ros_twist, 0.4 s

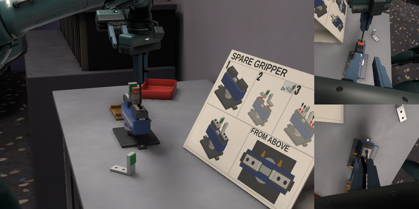R 453 9 201, 1 0 -100, -86 -52 -1, 5. L 435 173 264, 0 -81 -58, -100 1 0, 26. Base. Camera 144 -1207 541, 27 91 -31, 96 -28 0

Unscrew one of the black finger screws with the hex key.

right_twist: {linear: {x: -0.004, y: 0.003, z: 0.001}, angular: {x: 0.01, y: 0.00, z: -2.24}}
right_gripper: {position: 0.000}
left_twist: {linear: {x: 0.000, y: 0.000, z: 0.000}, angular: {x: 0.00, y: 0.00, z: 0.00}}
left_gripper: {position: 0.026}
cmd_vel: {linear: {x: 0.000, y: 0.000}, angular: {z: 0.000}}
